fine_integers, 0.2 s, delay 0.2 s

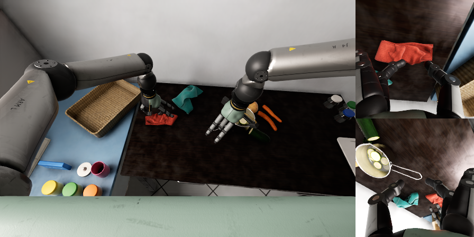R 471 -210 954, 10 0 -99, -69 72 -7, 45, tips 0 -32 145, 23 101 131, 0 31 146, -23 101 131. L 597 128 842, 0 1 -100, 2 100 1, 40, tips 0 30 145, 23 -99 132, 0 -28 147, -23 -103 129. Base. Head 0 57. Camera 126 0 1525, 54 0 -84, 0 -100 0
47071,-20996,95356,-11487,28212,-639,4548,0,-3226,14472,2303,10108,13060,0,3092,14643,-2303,10066,13095,59664,12754,84200,-339,-31395,-98,4021,0,3005,14494,2303,-9948,13195,0,-2787,14668,-2303,-10259,12916,0,0,0,4,9991

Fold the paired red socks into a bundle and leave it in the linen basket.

47081,-21046,95343,-11478,28206,-617,4583,0,-3206,14473,2303,10365,12809,0,3063,14642,-2303,10360,12803,59596,4325,83865,-3186,-31265,-102,2127,0,2320,14343,2303,-10142,13000,0,-1789,14466,-2303,-10057,13069,3,-5,0,-5,9991
